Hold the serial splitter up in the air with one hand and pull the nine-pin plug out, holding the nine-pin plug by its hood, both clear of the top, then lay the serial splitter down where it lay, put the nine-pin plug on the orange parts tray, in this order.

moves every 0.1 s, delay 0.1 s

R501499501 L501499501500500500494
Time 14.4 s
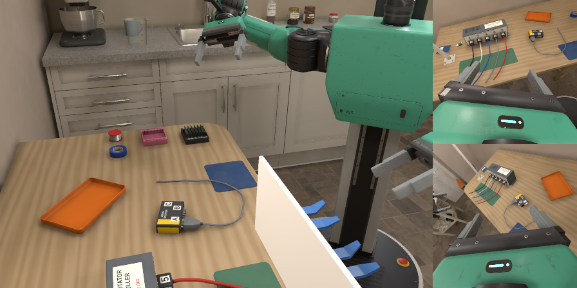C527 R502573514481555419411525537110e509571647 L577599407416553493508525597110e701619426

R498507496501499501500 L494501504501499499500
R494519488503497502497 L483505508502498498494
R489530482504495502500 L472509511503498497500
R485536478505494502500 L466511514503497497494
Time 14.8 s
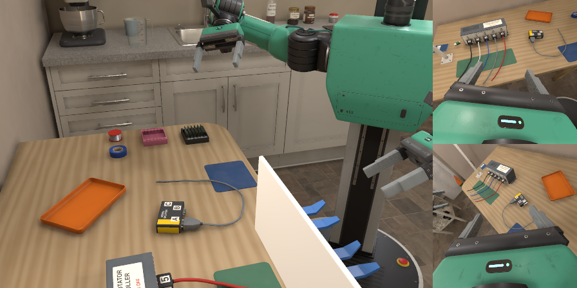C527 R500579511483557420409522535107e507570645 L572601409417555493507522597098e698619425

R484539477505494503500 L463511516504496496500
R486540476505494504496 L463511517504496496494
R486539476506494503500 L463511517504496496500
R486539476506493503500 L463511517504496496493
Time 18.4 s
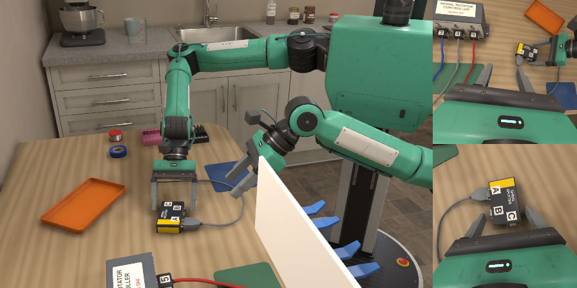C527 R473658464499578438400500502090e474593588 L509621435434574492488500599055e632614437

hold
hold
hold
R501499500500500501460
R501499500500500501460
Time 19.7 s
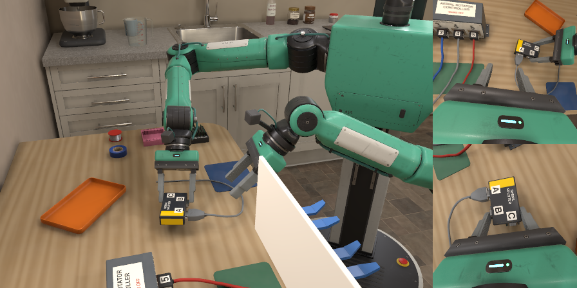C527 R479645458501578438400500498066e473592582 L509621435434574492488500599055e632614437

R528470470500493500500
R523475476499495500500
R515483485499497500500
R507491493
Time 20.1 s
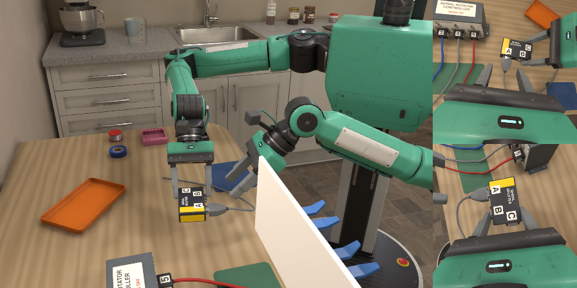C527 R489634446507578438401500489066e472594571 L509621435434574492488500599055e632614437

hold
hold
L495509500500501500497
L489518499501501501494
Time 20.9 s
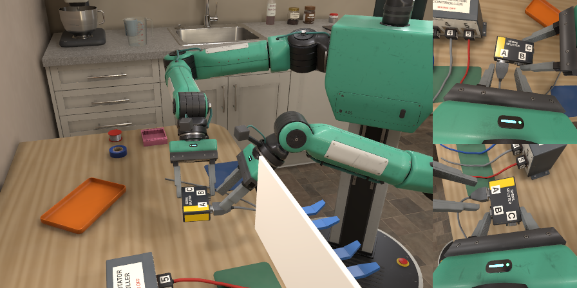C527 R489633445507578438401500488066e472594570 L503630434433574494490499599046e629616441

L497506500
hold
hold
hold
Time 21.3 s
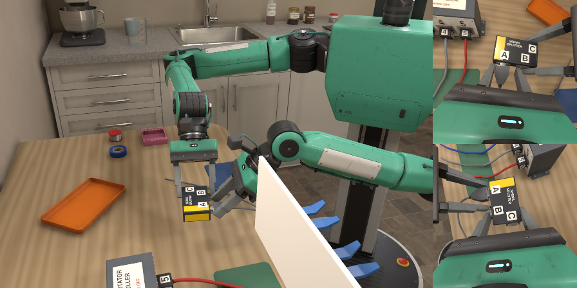C527 R490633445507578438401500488066e472594570 L500634434433574494490499599046e627617442

hold
L503497499500499501500
L505495497500499501460
L504496497500500500460
L502498499500500500460
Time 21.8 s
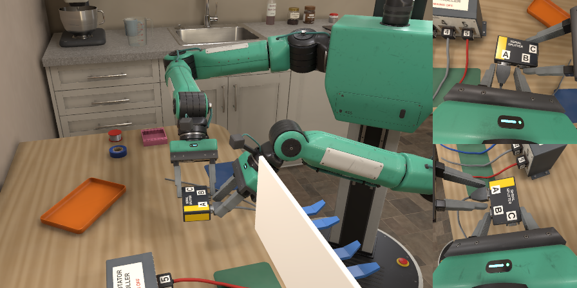C527 R490633445507578438401500488066e472594570 L501633433433574493489499599033e628617442

L501499502500500500490
L502499502500500500490
L504499502500500500490
L507499502
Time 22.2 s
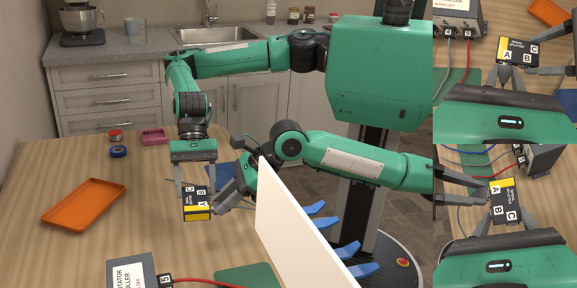C527 R490633445508578438401500488066e472594571 L501633433433574493488499599030e628616441

L510499502
L513499503
L515499503
L517499503
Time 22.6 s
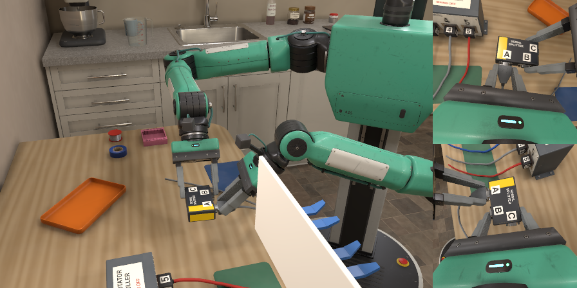C527 R492633445511578439401501484066e472594570 L505633434432573492488500599030e632618440

L519499502
L517498502
L515499501
L513499502
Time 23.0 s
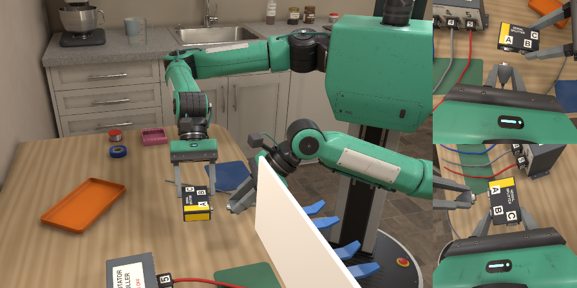C527 R490633445507578438401500488066e472594570 L512633434433574493489499599030e638621437

L509499501
L504499501
hold
hold
R494504509500502500500 L500503500500498500500
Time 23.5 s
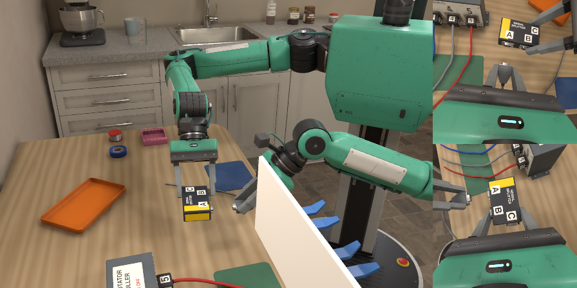C527 R490633445507578438401500488066e472594570 L514633435433574493489499599030e639621437

R487510518500503500500 L498508499500495500500
R482514524500504499500 L497513498499493500500
R480516527500506499500 L496517497499492500500
R478519528500507500500 L495523496500490500500
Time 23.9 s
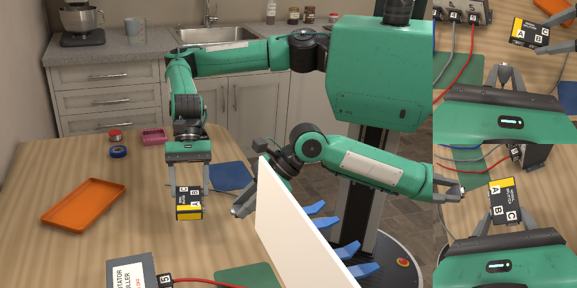C527 R483638453505578438400501493066e473593581 L512638434434574487481500598030e638624439

R479521527500508500500 L493527494500488500500
R483524522 L492529494500488500500
R489525516 L493528495500489500500
R494523509e500499501 L494524496499491500500
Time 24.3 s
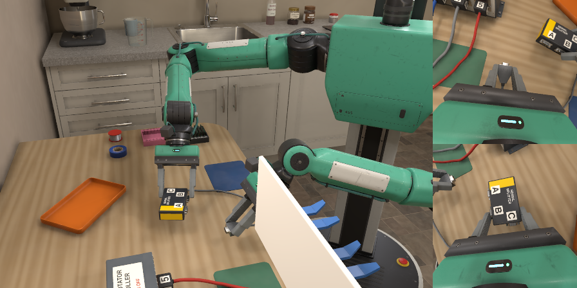C527 R475649463500578438400501502066e474592589 L509651431438575477465500594030e634628444

R498519504e500502498 L496520498500494500500
R500513501e500504496 L497514498500497500500e496498503
R502509501 L498508499500498501500e497493498
R502503501 L500504499
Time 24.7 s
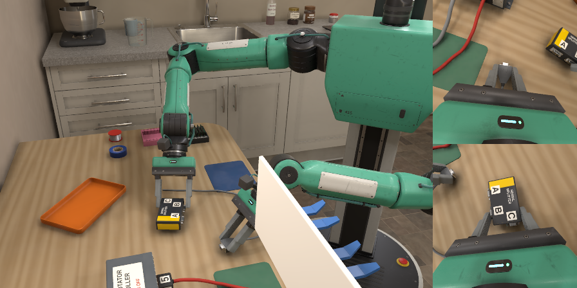C527 R473657465500578438400501502066e474592588 L506659430440575472457500590030e632628446

R502502501500501500522 L501501500500500500524
hold
hold
hold
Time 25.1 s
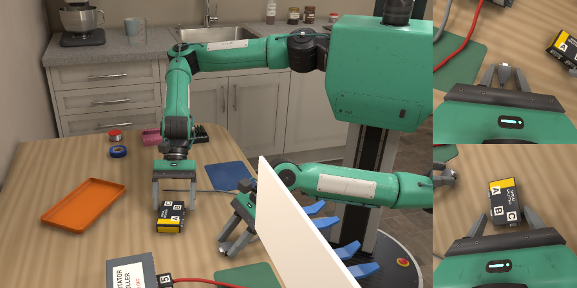C527 R473658465499578438400501503088e474592588 L506660430440575471457500590054e632628446

hold
hold
R500485505500501500500 L507486503
R501470508500503500500 L514473506
R509460505500505500500 L523465505
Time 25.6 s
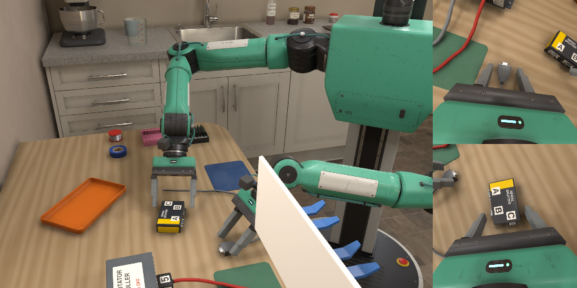C527 R473654466499578438400502504088e474592590 L507656430440574471457500590054e633628445

R517460498500507501496 L531464502
R516474493500512501500 L539468496500499500500
R513490490500516500496 L544475492500498500500
R515499486501519500500 L546478489
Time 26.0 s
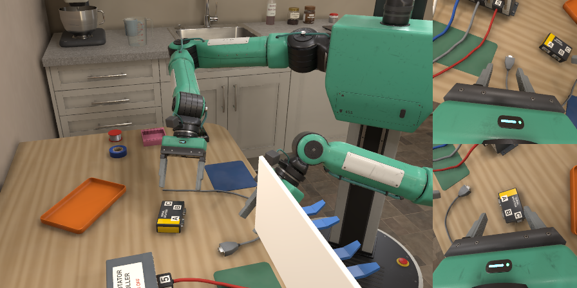C527 R479641464487578439402501522080e473590589 L524641430440574470455500590054e646626436

R521500481501519500496 L547480489500499500500
R525499478500519500500 L548480489500498500500
R526499477500519501496 L548480489
R527499477500520501500e502517448 L548480489500499499500
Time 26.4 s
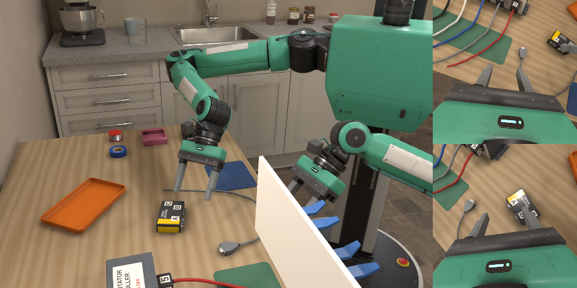C527 R488642455471579446413501548072e473597571 L544632425440574469454500589054e663625429

R528500477500520500496 L547481489500498499500
R528500477500519500500 L546481489
R527500477500519501496 L545481490501499500500
R527499478500519501500 L538484491501499500500
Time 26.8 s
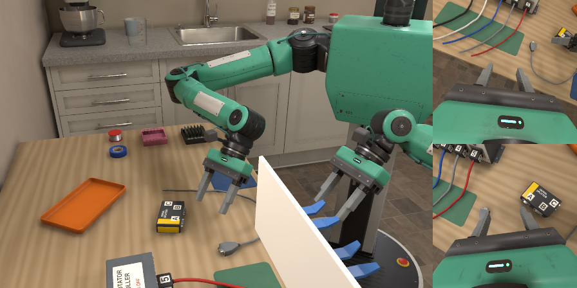C527 R500642445456579457430501572064e477605548 L564624421441574468452500588054e680622425

R528500478501518500496 L529488493
R525501481501516500500e521508451 L515494497500499500500
R521500484500514501496e518499458 L505497500
R516499488500511501500e514494468 L501499501
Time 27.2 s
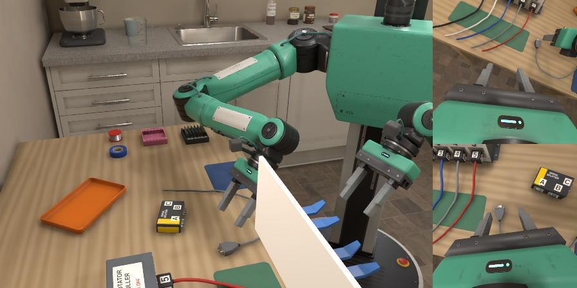C527 R510643436446579469450500587056e485607527 L571621419442574467451500587054e686621425

R511499492500508500500e510494478
R506498497
R502499500
R501499501
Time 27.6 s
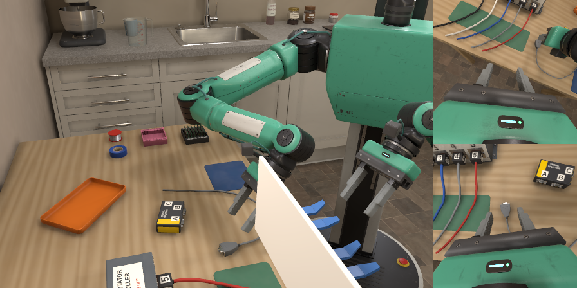C527 R513643434444579473457500590056e488606521 L572621419442574467451500587054e686621425

hold
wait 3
R500500501 L500499501
hold
hold
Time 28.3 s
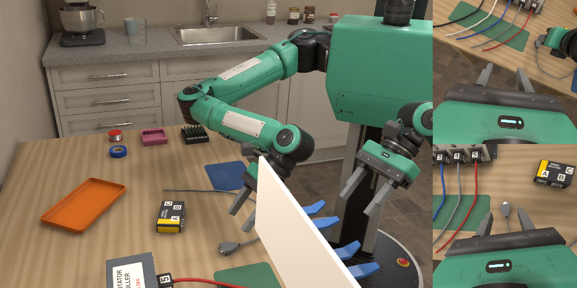C527 R513643434445579473457500590056e488606521 L571621419442574467451500587054e686621425

hold
R496510498500501500497e499494498
R491522496500502500500e499494498
R488527495500502500496
R488527496500501500495
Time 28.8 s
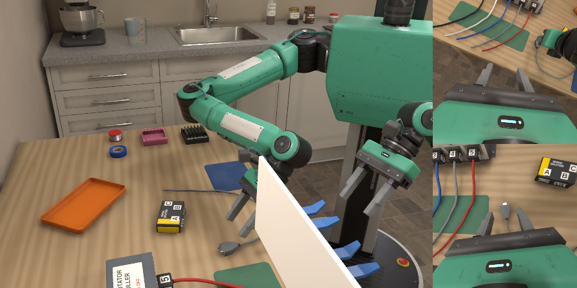C527 R511648433444579474458500591053e487604521 L571621419442574467451500587054e686621425

R491522497
R493515497
R497508499
hold
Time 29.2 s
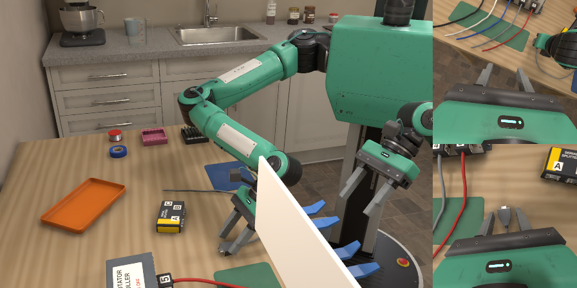C527 R506658431444579475459500591048e488608522 L571621419442574467451500587054e686621425

hold
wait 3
R501499500500500500460
R501499500500500500460
R501499501500500500460
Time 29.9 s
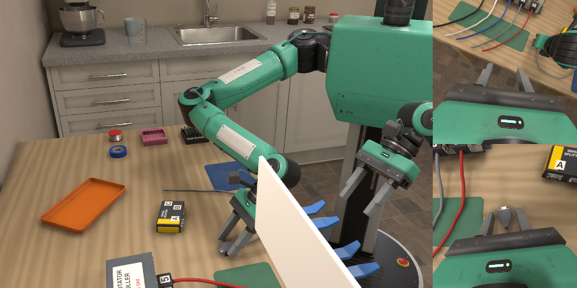C527 R506659430444579475459500591048e488608522 L571621419442574467451500587054e686621425

hold
R500499501500500500460
R500499501500500500490
R499493502500500500490
